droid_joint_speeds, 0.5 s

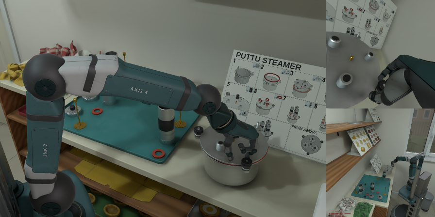R joints 16 3 109 31 0, 554 -127 138, 0 0 -100, 96 -28 0, 20, tips 15 23 125, 15 71 125, 7 43 74. Torso joints 474. Base. Camera 60 -690 781, 35 75 -56, 90 -43 -2

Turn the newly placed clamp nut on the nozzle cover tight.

[0.11, 0.01, -0.01, 0.00, -0.01, 0.80, 0.000, 0.000, 0.000, 0.000, 0.000, 0.000, 0.000, 0.000, 0.000, 0.000, 0.000, 0.000, 0.000]
